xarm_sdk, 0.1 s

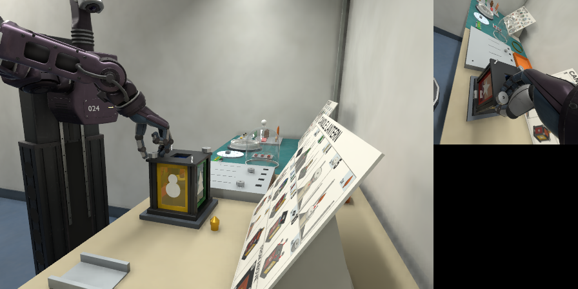R 439 -99 134, -2 0 -100, 36 93 0, 26, tips 12 20 104, 20 59 105, 5 59 105, -9 34 53, -19 34 48. Base. Camera 900 -563 287, -51 84 -20, 85 52 2
arm.set_servo_cartesian([439.1, -99.3, 134.4, -179.9, -1.0, 158.7])
arm.set_gripper_position(276)
arm.move_thumb(12.4, 19.9, 104.3)
arm.move_index(20.2, 58.6, 104.9)
arm.move_middle(5.0, 58.8, 104.8)
arm.move_ring(-8.7, 34.5, 53.3)
arm.move_little(-18.7, 33.6, 48.1)
base.move(0.0, 0.0, 0.0)

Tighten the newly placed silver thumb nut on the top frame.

arm.set_servo_cartesian([438.7, -98.3, 134.0, -180.5, -1.1, 182.7])
arm.set_gripper_position(279)
arm.move_thumb(12.5, 19.9, 104.3)
arm.move_index(20.2, 59.5, 104.9)
arm.move_middle(5.0, 58.4, 104.8)
arm.move_ring(-8.7, 34.5, 54.7)
arm.move_little(-17.6, 33.6, 48.8)
